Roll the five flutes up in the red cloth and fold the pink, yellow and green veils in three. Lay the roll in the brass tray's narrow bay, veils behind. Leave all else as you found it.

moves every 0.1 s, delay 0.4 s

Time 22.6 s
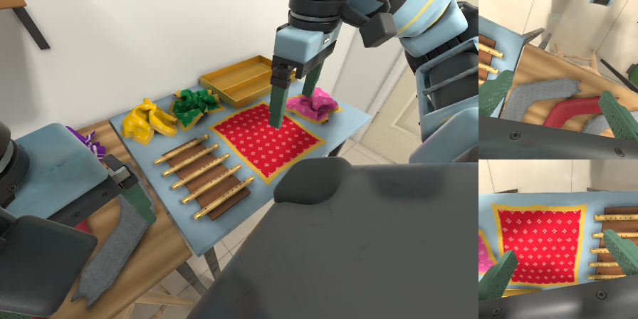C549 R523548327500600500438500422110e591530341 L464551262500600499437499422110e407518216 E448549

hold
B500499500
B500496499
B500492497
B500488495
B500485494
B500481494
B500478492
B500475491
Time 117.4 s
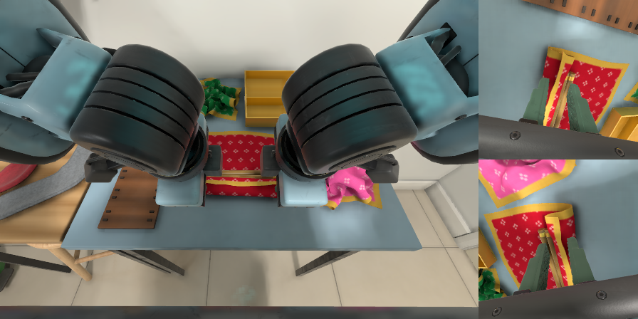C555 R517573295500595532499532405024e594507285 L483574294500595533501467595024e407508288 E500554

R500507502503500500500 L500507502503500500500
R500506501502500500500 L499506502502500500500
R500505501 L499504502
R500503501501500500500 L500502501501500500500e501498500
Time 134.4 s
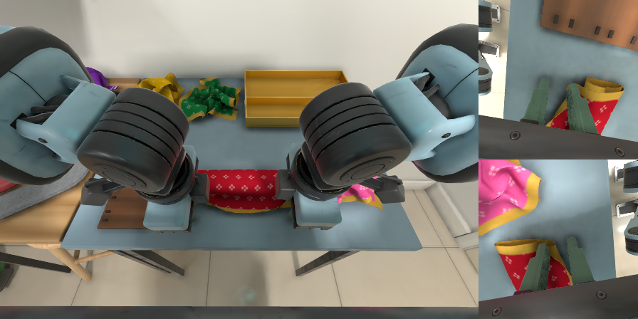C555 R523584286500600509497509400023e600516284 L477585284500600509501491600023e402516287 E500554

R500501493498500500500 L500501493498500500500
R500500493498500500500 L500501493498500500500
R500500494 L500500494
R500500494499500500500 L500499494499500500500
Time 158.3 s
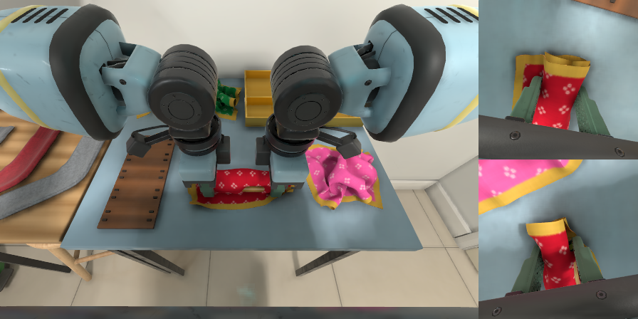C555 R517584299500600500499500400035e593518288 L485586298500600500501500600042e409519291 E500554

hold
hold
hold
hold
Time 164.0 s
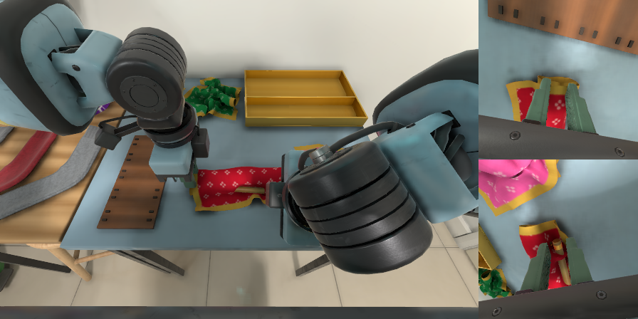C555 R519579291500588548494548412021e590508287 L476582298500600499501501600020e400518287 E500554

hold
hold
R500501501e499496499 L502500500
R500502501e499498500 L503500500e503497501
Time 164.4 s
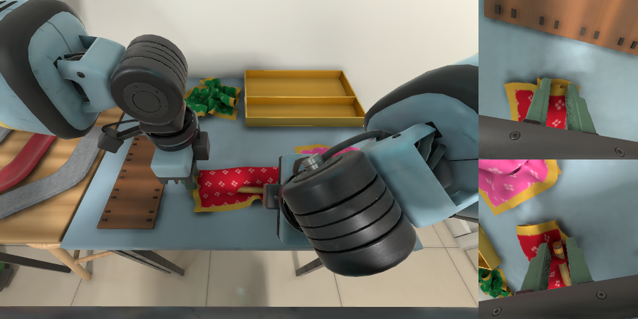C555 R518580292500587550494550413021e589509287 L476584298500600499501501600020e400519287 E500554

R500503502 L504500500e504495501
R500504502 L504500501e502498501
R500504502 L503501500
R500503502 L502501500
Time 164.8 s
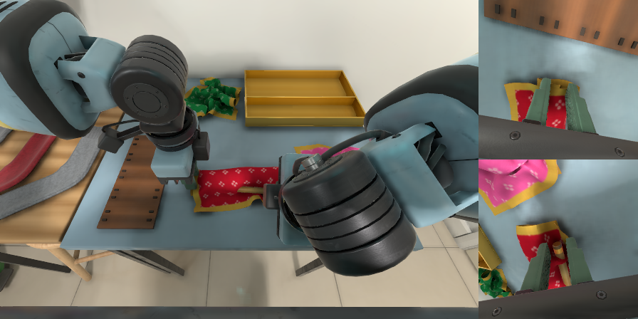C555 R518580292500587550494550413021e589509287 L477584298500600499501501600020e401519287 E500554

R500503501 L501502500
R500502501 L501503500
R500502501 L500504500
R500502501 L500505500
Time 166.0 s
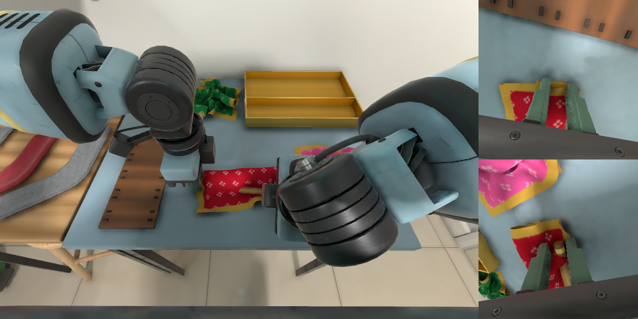C555 R518583294500587550494550413021e589511288 L478587299500600500501500600020e403520289 E500554

hold
hold
hold
hold
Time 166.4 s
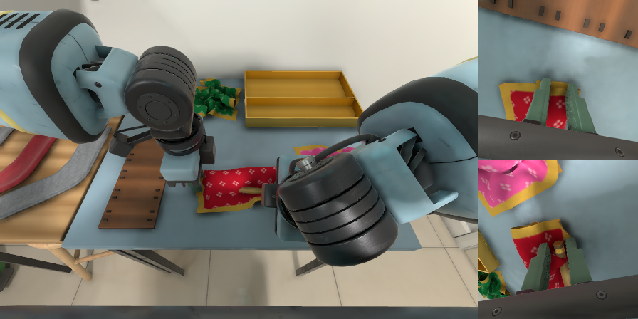C555 R518583294500587550494550413021e589511288 L478587299500600500501500600020e403520289 E500554

hold
hold
hold
hold
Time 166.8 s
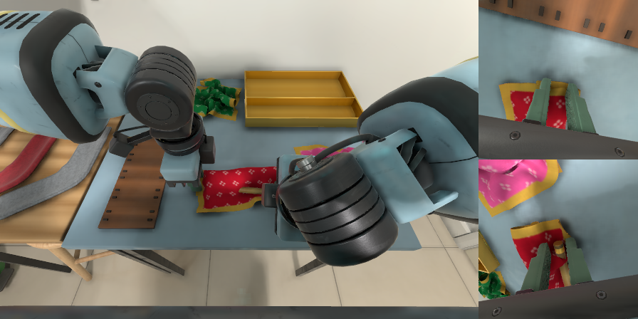C555 R518583294500587550494550413021e589511288 L478587299500600500501500600020e403520289 E500554

hold
hold
hold
hold
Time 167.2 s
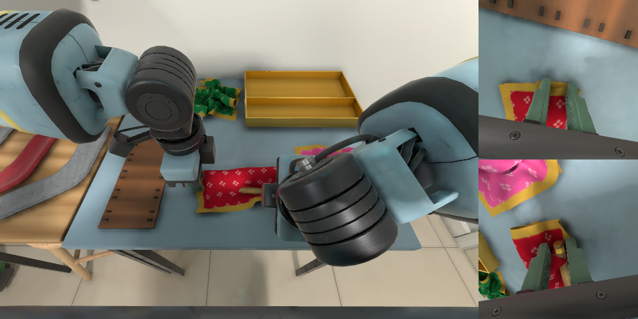C555 R518583294500587550494550413021e589511288 L478587299500600500501500600020e403520289 E500554

hold
hold
hold
hold
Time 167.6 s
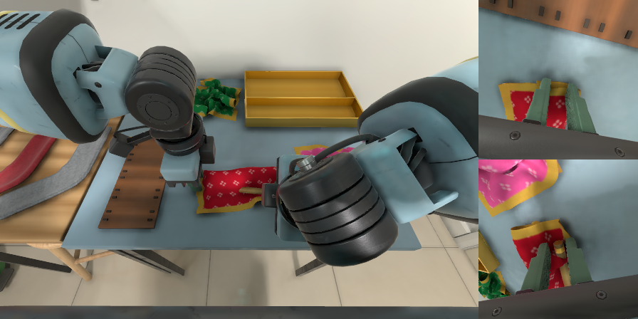C555 R518583294500587550494550413021e589511288 L478587299500600500501500600020e403520289 E500554

hold
R500502501
hold
R499502501
R498502501500500500495
R498503501
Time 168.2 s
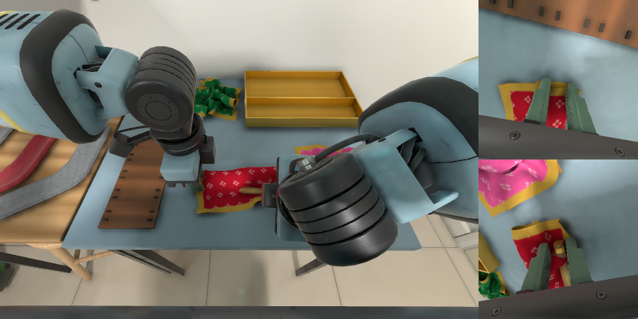C555 R518583294500587550494550413021e589511288 L478587299500600500501500600020e403520289 E500554

R498502501
hold
hold
hold
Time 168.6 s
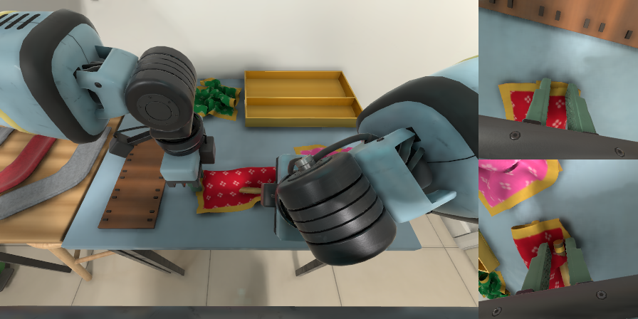C555 R518583294500587550494550413016e589511288 L478587299500600500501500600020e403520289 E500554

R500502501500500500492
hold
hold
L500502500500500500497
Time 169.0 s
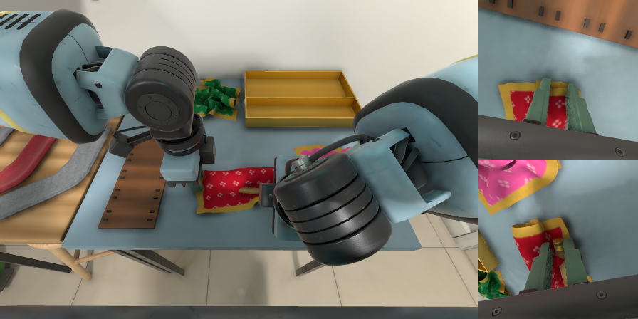C555 R517584294500587550494550413016e588511289 L478587299500600500501500600020e403520289 E500554

L500502500500500500496
hold
L500502501500500500503
hold
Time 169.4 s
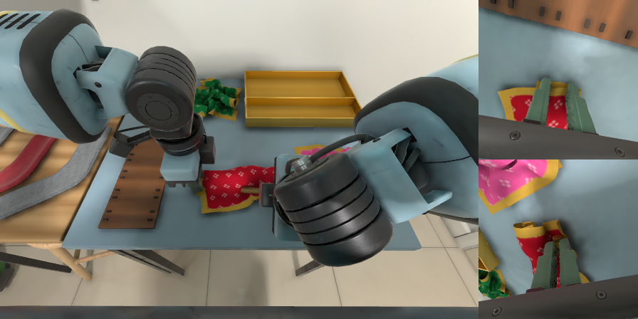C555 R517583294500586550494550414005e588511289 L478587299500600500501500600020e403520289 E500554

hold
hold
hold
hold
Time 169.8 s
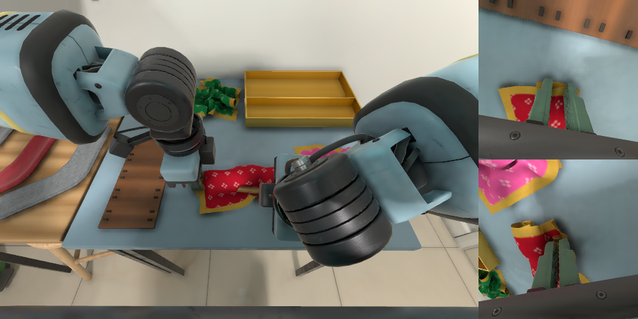C555 R517583294501586550494550414005e588511289 L478587299500600500501500600020e403520289 E500554

hold
hold
hold
hold
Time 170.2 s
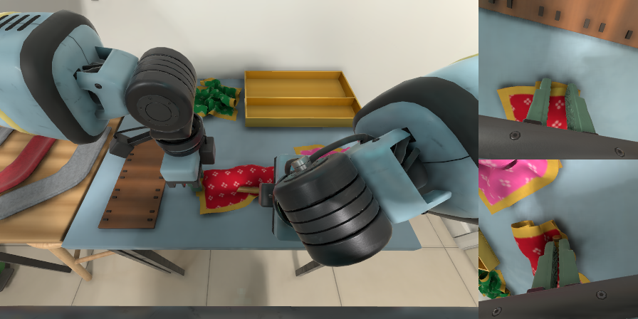C555 R517583294501586550494550414005e588511289 L478587299500600500501500600020e403520289 E500554

hold
hold
hold
hold
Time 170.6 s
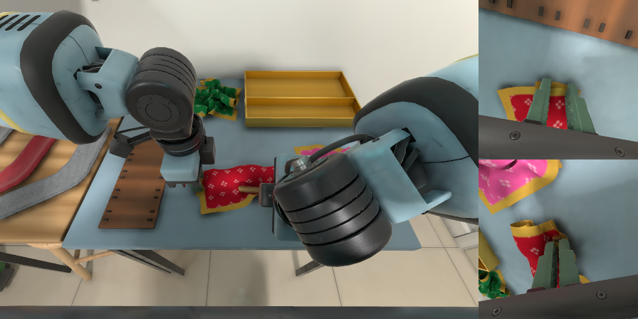C555 R517583294501587550494550414005e588511289 L478587299500600500501500600020e403520289 E500554

R500503501
hold
hold
hold
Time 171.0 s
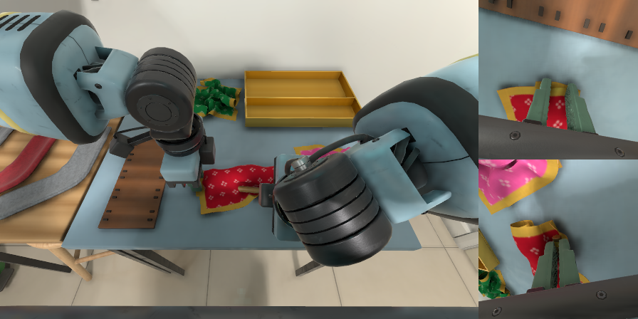C555 R517583294501587550494550414005e588511289 L478587299500600500501500600020e403520289 E500554

hold
hold
hold
hold
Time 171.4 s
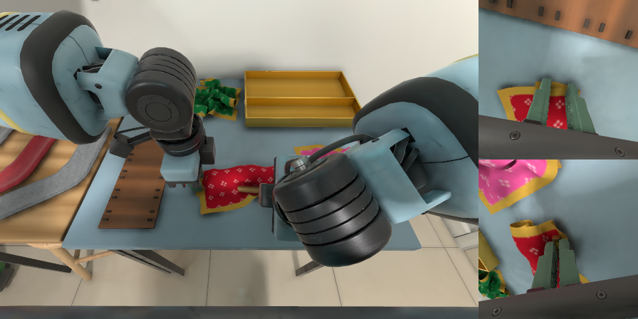C555 R517583294501587550494550414005e588511289 L478587299500600500501500600020e403520289 E500554

hold
hold
hold
hold
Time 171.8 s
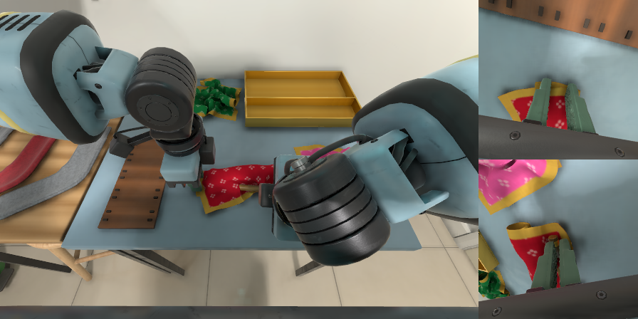C555 R517584294501587550494550414006e588511289 L478587299500600500501500600020e403520289 E500554

hold
hold
hold
R500499500
R500497499
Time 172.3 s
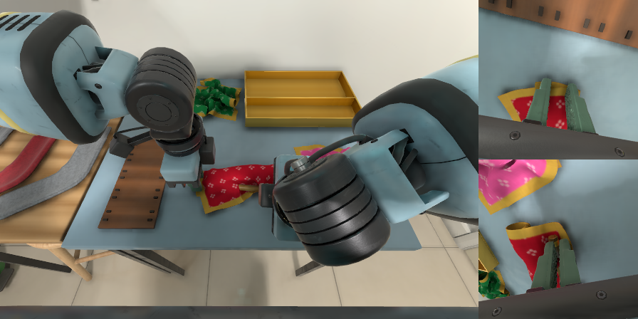C555 R517584294500587550494550414006e588511289 L478587299500600500501500600020e403520289 E500554

R500496499
R500496500
R501497500498500500500
R501498500495500500500
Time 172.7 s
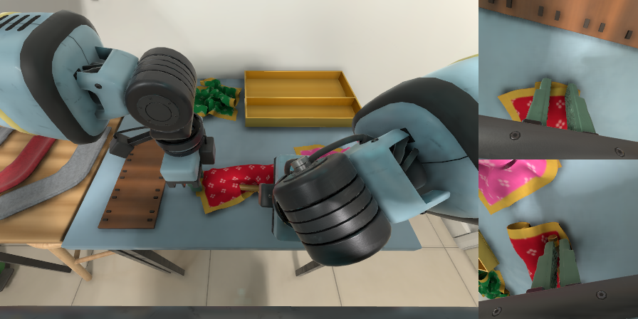C555 R517583294501587550494550413005e588511289 L478587299500600500501500600020e403520289 E500554

R500499501491500500500
R500499501488500500500
R501500501485500500500
R501500500484500500500
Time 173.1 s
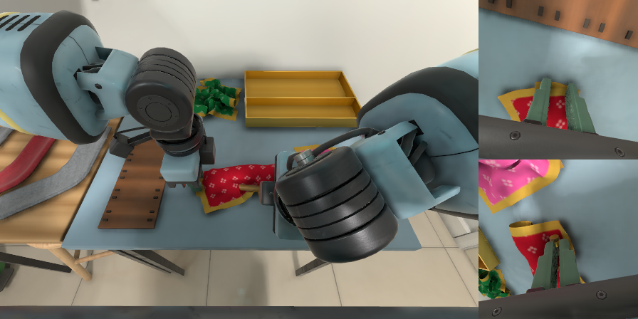C555 R518582294501588547494547412005e589510288 L478587299500600500501500600020e403520289 E500554

R500499501484500501500
R500499501484500501515e506503498
R501500501486500500500
R501500501489501500500
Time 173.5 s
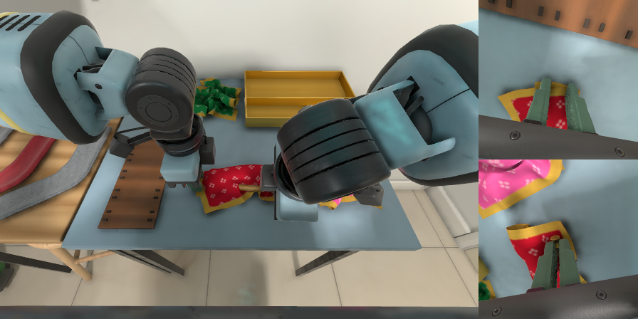C555 R518582294500595530494530405005e593511287 L478587299500600500501500600020e403520289 E500554

R500500500494501500500
R500500500498500500500
R500500500
hold
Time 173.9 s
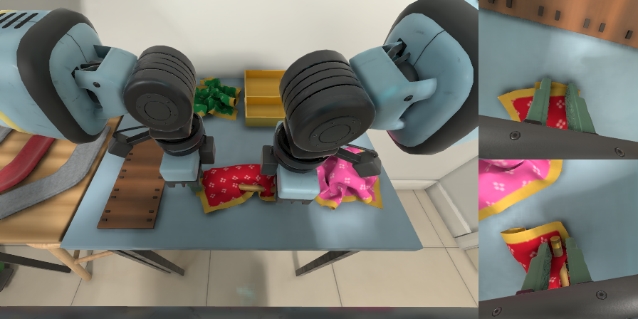C555 R518581294500600508494508401020e595513286 L478586299500600500501500600020e402520289 E500554

hold
hold
hold
hold
